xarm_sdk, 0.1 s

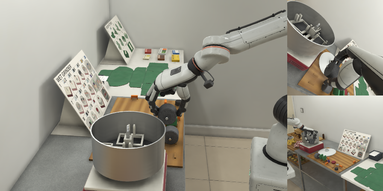R 503 142 993, 9 -23 -97, 99 16 5, 60, tips 22 26 177, 33 108 178, 9 107 178, -14 60 79, -31 60 73. Base. Camera 266 1207 1541, 27 -87 -41, -95 -30 1
arm.set_servo_cartesian([502.7, 141.7, 992.9, 177.0, 14.1, 98.6])
arm.set_gripper_position(375)
arm.move_thumb(21.9, 25.8, 176.6)
arm.move_index(33.3, 107.5, 178.1)
arm.move_middle(8.8, 106.9, 177.7)
arm.move_ring(-14.2, 60.0, 79.5)
arm.move_little(-31.3, 59.7, 72.5)
base.move(0.0, 0.0, 0.0)

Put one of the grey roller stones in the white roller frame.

arm.set_servo_cartesian([513.5, 161.5, 1040.4, 177.2, 14.2, 98.7])
arm.set_gripper_position(283)
arm.move_thumb(24.5, 61.0, 168.1)
arm.move_index(31.7, 88.8, 174.7)
arm.move_middle(8.2, 88.6, 172.5)
arm.move_ring(-14.6, 59.5, 79.9)
arm.move_little(-30.7, 59.7, 72.5)
base.move(-0.1, 0.0, 0.0)
